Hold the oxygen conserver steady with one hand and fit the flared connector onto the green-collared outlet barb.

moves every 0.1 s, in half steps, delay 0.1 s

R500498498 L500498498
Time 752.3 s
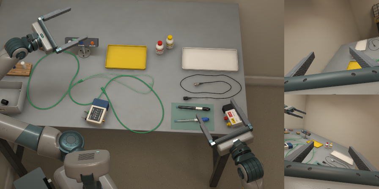C560 R558843436466507594593487535128e589905320 L428831532584507554549534419128e316871450

R496500498 L502500496502500504500
R490502499498498498500 L504500496509500509495
R478508500495494494500 L509504493518502522500
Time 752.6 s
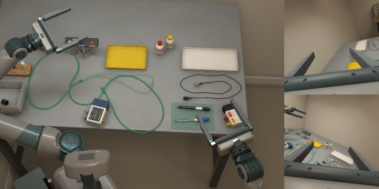C560 R558843436466507594593487535128e589904320 L429831532584508554548535420123e316871450

R466512504491492493500 L517508492530504537494
R454518507489488491500 L523514489542506552500
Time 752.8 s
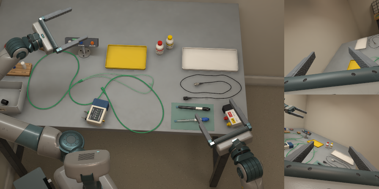C560 R556844436465508593592486536128e589904321 L429831531584509554546540421123e317871450

R445522508485486490500 L527518489551508563495
R439526509485484488500 L529520487556510568500
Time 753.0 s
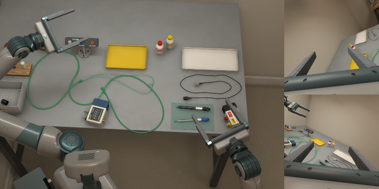C560 R552846437461514591590485541128e589902324 L432833530582517554535560428112e319867454

R437528509484484486500 L529524487556514572495
R437528509484482486500 L529524485554518573500
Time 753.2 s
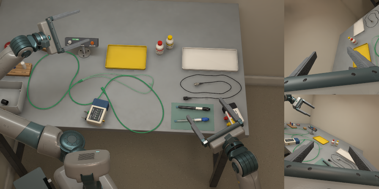C560 R548848438459519589588484544128e589900325 L434834530580523555522574437112e319866455

R439528509482482486500 L526526483554520573495
R439530509483482488500 L524526481552524571500
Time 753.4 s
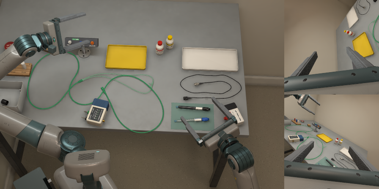C560 R541851440454526585584482551128e589897331 L437838528576533556495589454102e323860459

R439530509485484488500 L524530481550528571494
R439532509485482488500 L522530480546530573500
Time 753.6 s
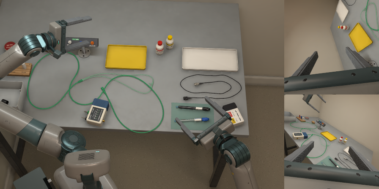C560 R535854441450533581580482557128e588895334 L439840527572540556472591470096e325857461

R438532507485482488500 L522532480546534573495
R438532507485482488500 L522532478544538572500
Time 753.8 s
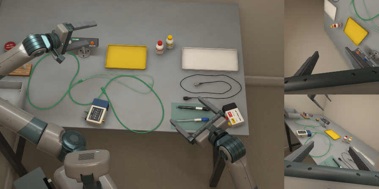C560 R530857442448538576577482562128e588893338 L441843525567548556449585487091e328853464

R438532507485482488500 L520534476540540572495
R439534509485482488500 L518536476538544570500e534454518
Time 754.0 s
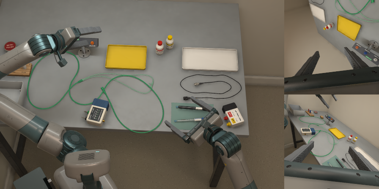C560 R526860442446542572573482566128e587892340 L443846524563553556435576501091e329851465

R440534506485482490500 L517538474536546571494e536454518
R440536506485482490500 L515538472534550571500
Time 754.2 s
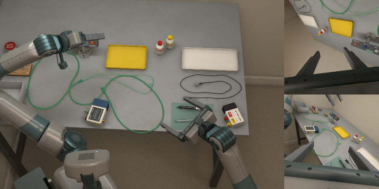C560 R519864444443549566568483572128e586889347 L445850522556562555419554523080e334845467

R438536507487480489500 L515540472532552569495
R438538507487480489500 L513540470528554569500
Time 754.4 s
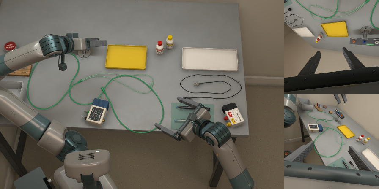C560 R515866444441553561564484575128e585888349 L446853520552566554415537536080e335843468

R438538507485480490500 L513544470523556568495
R440538504485480490500 L511544469521560568500
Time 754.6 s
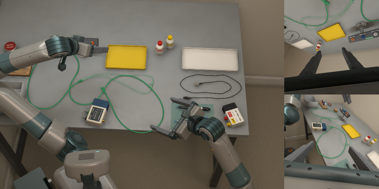C560 R508871446439558554557486581128e583887357 L448857517544574552418509557070e341838471

R440538506485480490500 L508546467519562566495
R440540506487480489500 L508548467517564565500
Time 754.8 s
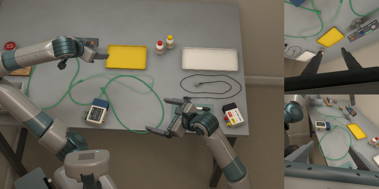C560 R502874446438563547552488585128e581885362 L449862515537579549430489571065e345835474

R440540506487480491500 L508548465513566563494
R442540504485480492500 L506550465509566561500
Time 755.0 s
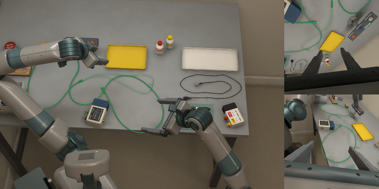C560 R498877447437566542547490587128e579885365 L449865512532582547444476579065e346834475

R442542506485480492500 L506550463507568562495
R444540504487482491500 L504552463502570560500
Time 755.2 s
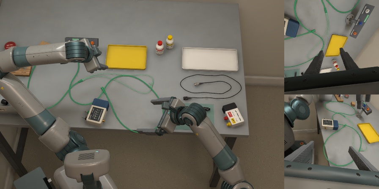C560 R493881448437569535542493591128e577885370 L450870510525586544468464588059e351831477

R448536504489484493500 L504554461500572558495
R460528502491486495500 L502556460496574555500
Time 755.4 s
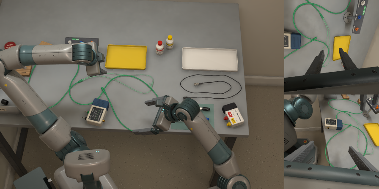C560 R488885449437572527536496593128e574884375 L450875506517589541494459591054e355828479

R472518501493490495500 L501556458494574555495
R484510500 L499558458490574553500
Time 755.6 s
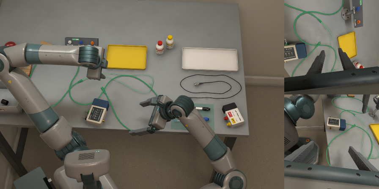C560 R483888449437575521530499595128e570884381 L451881502508593537529463588044e362826484

R494504499498498498500 L499558458485576552496
R498500498 L500556460483572546500
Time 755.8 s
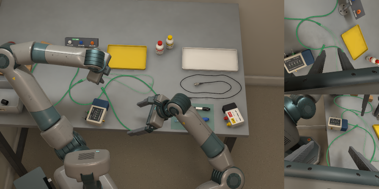C560 R482889449437575520529500596128e570884381 L451885500502594534548469582044e365825485

L498552462484566542500
L497540468487552532500
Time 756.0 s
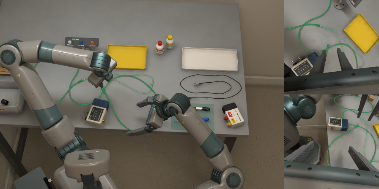C560 R482889450437576519529500596128e570884382 L451892495493596529574486566040e373824490

L498526478490536523500
L498514486493520513500
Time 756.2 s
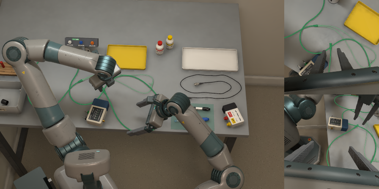C560 R482889450437576519529500596128e570884382 L450895493488596527584496553040e376824491

hold
hold
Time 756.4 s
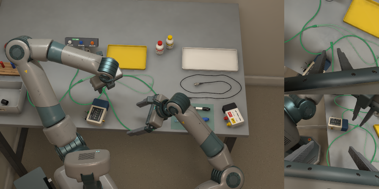C560 R482889450437576519529500596128e570884382 L450897492486596526587500549040e377823492

hold
hold
L500498498
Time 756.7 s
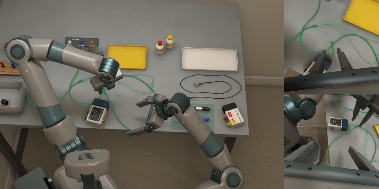C560 R482889450437576519529500596128e570884382 L450897492486596526588500548040e377823492

R500498496 L500496496
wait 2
R500498496
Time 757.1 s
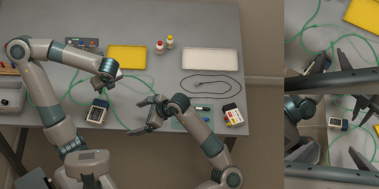C560 R482889449437576519529500596128e570884382 L450897492486596525588500548040e377823492

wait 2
L502506496500500500474
L502514496
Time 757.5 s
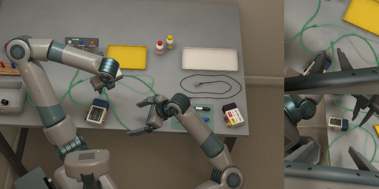C560 R482889449437576519529500596128e570884381 L450897492486596526587500548040e377823492

L505532493
L507544493
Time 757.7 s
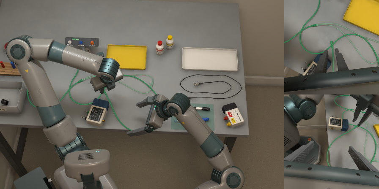C560 R482889449437576519529500596128e570884381 L451898491486596525587500548014e378823492

L505552493
L502548498
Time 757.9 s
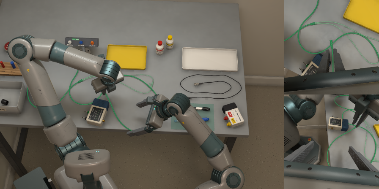C560 R482889449437576519529500596128e570884381 L451903491486596526587500548014e380824494

L496536504
L493520511
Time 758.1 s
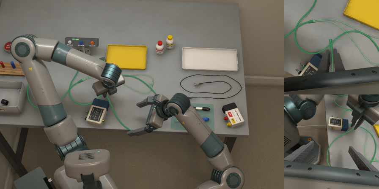C560 R482889449437576519529500596128e570884381 L452907491485596526587500548014e381825495

L490508515
L488502517
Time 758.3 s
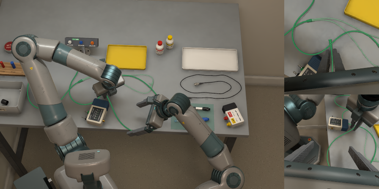C560 R482889449437576519529500596128e570884381 L451909492486596525587500549014e381826496

L488500517
L488498519
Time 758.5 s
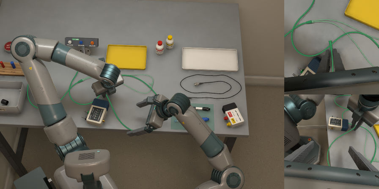C560 R482889449437576519529500596128e570884381 L450910494486596525587500549014e378829497

L488498517
L488500515
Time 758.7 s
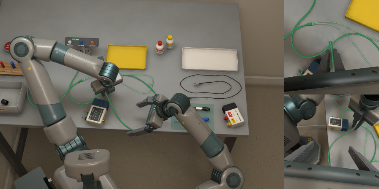C560 R482889449437576519529500596128e570884381 L449910495486596525587500548014e377830498

L491500511
L495500507
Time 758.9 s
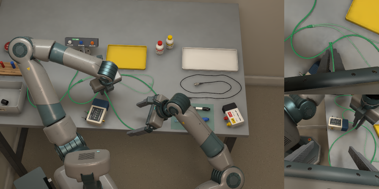C560 R482889449437576519529500596128e570884381 L448910497486596525587500548014e376832498

L498500502
hold
